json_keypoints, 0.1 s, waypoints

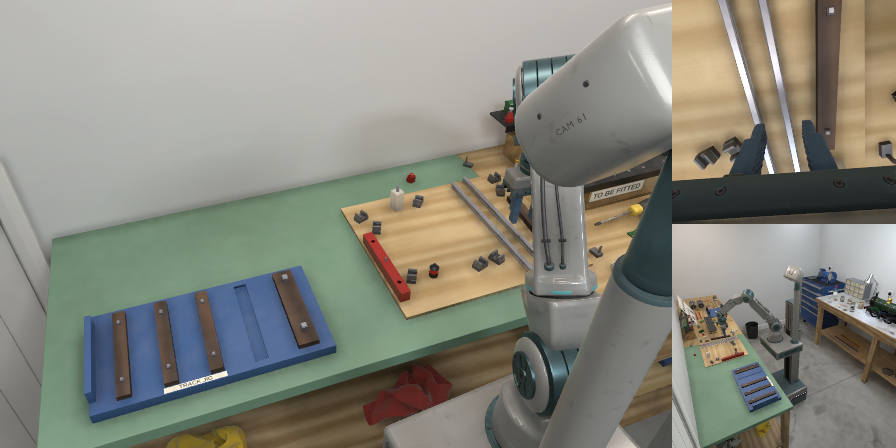R 478 -288 79, 0 1 -100, -17 -99 -1, 36. Camera -251 472 846, 72 -30 -63, -40 -92 -1
{"arm": {"points": [478.3, -288.8, 198.9, 482.9, -260.4, 79.0, 473.3, -315.8, 78.7]}}

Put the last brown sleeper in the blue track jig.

{"arm": {"points": [481.2, -341.6, 191.1, 486.2, -313.5, 71.2, 476.4, -368.9, 71.0]}}
